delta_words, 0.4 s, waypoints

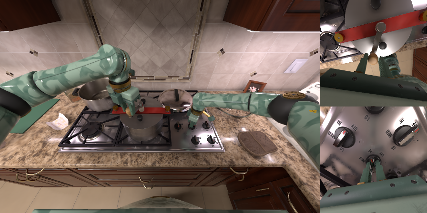R 203 562 401, -1 100 0, -51 0 -86, 13. L -132 335 311, 0 100 0, 89 0 -45, 31. Base. Head 0 45. Camera 597, 0 71 71, 100 0 0

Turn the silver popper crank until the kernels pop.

R right 3 away 2 tipaway 0 close 13 L right 52 near 7 ccw 38 close 1 B500500500
